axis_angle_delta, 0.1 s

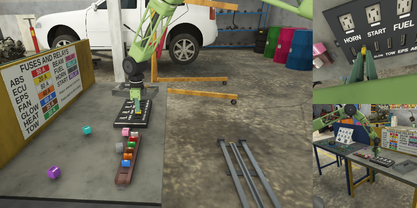R 974 -176 53, 0 0 -100, 39 -92 0, 8. Base. Camera 484 572 510, 42 -81 -42, -89 -45 -2

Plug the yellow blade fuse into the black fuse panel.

position: 0.0 0.0 -0.9; gripper: 0.0
base: 0.0 0.0 0.0
